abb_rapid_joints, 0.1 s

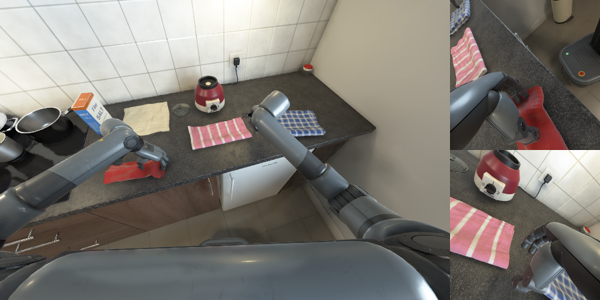R joints 25 31 -31 105 16 -80 43, 612 -156 1001, -1 0 -100, 100 -1 -1, 55, tips 16 11 124, 27 82 124, 6 83 125, -16 83 121. L joints 12 66 -28 117 72 -75 -40, 449 300 930, -7 36 -93, -20 91 37, 59, tips 17 -8 123, 27 -83 124, 6 -85 124, -16 -85 121. Torso joints 767. Base. Head -2 55. Camera 122 -2 1511, 57 -2 -82, -3 -100 0
T_ROB_R: MoveAbsJ [25.4,30.7,-31.4,105.1,16.3,-80.0,43.2], vmax, fine, tool0;
T_ROB_R: g_MoveTo 54.5;
T_ROB_R: Set_thumb [16.2,11.3,123.5];
T_ROB_R: Set_index [26.8,82.2,124.3];
T_ROB_R: Set_middle [5.6,82.6,124.6];
T_ROB_R: Set_ring [-15.8,82.6,120.7];
T_ROB_L: MoveAbsJ [11.8,66.0,-28.5,117.1,71.5,-74.7,-39.6], vmax, fine, tool0;
T_ROB_L: g_MoveTo 58.9;
T_ROB_L: Set_thumb [16.7,-8.3,123.3];
T_ROB_L: Set_index [26.8,-82.7,124.5];
T_ROB_L: Set_middle [5.6,-84.7,124.3];
T_ROB_L: Set_ring [-16.0,-84.7,121.1];
Set_torso [767.2];
Set_base [0.0,0.0,0.0];
Set_head [-1.9,55.1];

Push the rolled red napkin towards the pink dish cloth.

T_ROB_R: MoveAbsJ [25.5,30.6,-31.4,104.9,16.4,-80.0,43.1], vmax, fine, tool0;
T_ROB_R: g_MoveTo 55.0;
T_ROB_R: Set_thumb [16.3,11.9,123.5];
T_ROB_R: Set_index [26.6,82.4,124.3];
T_ROB_R: Set_middle [5.6,82.8,124.6];
T_ROB_R: Set_ring [-15.6,82.8,120.7];
T_ROB_L: MoveAbsJ [13.5,64.0,-30.7,117.7,69.4,-75.6,-36.9], vmax, fine, tool0;
T_ROB_L: g_MoveTo 63.1;
T_ROB_L: Set_thumb [16.8,-8.2,123.3];
T_ROB_L: Set_index [27.8,-89.6,124.4];
T_ROB_L: Set_middle [5.6,-86.6,124.4];
T_ROB_L: Set_ring [-15.8,-84.9,121.1];
Set_base [0.1,0.0,0.0];
